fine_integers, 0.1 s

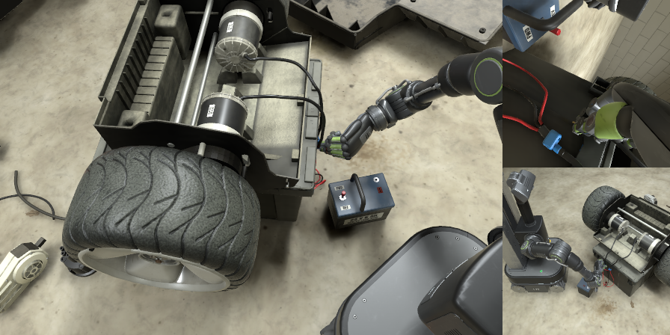R 512 -107 254, 77 54 -34, -58 81 -5, 0, tips 22 45 113, 25 56 111, 5 37 83, -12 46 64, -26 44 59. Camera 172 295 1119, 42 -23 -88, -63 -77 -10
51218,-10705,25408,-6258,18281,3712,0,2191,4508,11322,2470,5611,11110,533,3690,8350,-1205,4589,6351,-2587,4376,5853

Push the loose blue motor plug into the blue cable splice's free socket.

51224,-10660,25323,-6248,18275,3709,0,2146,4227,11363,2416,5285,10987,533,3686,8239,-1184,4577,6384,-2579,4379,5862
